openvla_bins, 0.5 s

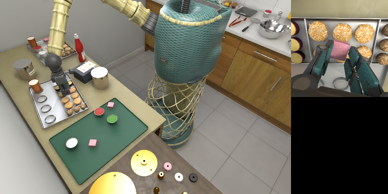R -520 -43 1170, -2 67 74, 32 71 -63, 35. Base. Camera 938, 2 -67 -74

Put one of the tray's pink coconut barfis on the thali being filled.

83 63 187 129 108 105 78 128 128 128
